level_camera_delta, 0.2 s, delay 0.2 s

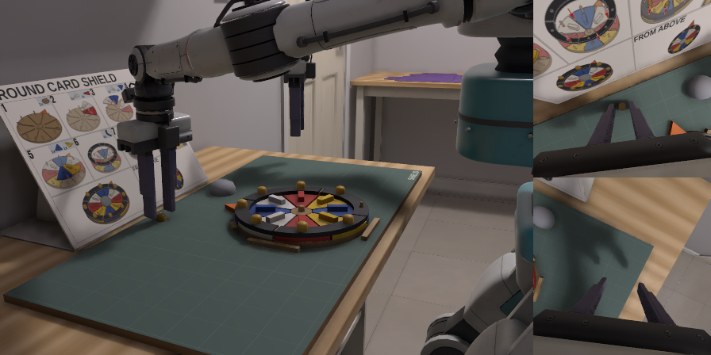R 71 255 1256, 1 100 0, 17 0 99, 71. L -202 322 884, -4 100 4, 63 0 78, 33. Base. Camera 359, -1 29 96, 100 2 0

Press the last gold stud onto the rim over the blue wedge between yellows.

R500500500 L500509501500500500500 B500500500
